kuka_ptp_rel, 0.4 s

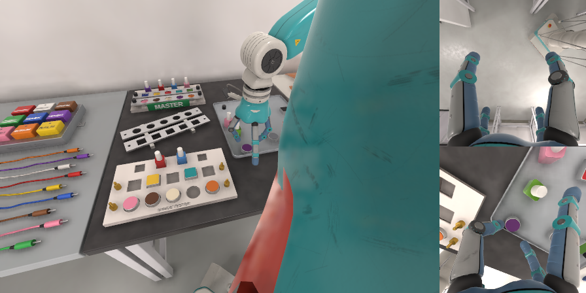R joints 1 80 -46 124 -128 61 17, 224 -418 55, 0 0 -100, -85 -52 0, 42, tips 0 -28 123, 93 0 111, 0 28 123, -96 0 108. L joints 92 99 -61 105 -64 112 -57, 349 442 527, 0 0 -100, 0 -100 0, 126, tips 0 73 123, 73 0 123, 0 -73 123, -73 0 123. Torso joints 500. Base. Head -60 45. Camera 117 -71 376, 35 -61 -71, -87 -50 0

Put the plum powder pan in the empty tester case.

R: PTP_REL {A1 0.31, A2 -0.37, A3 -0.86, A4 -0.77, A5 -0.41, A6 -0.57, A7 -0.07}
R: GRIP(41.7)
L: PTP_REL {A1 0.05, A2 -0.03, A3 0.02, A4 0.00, A5 0.02, A6 0.06, A7 0.05}
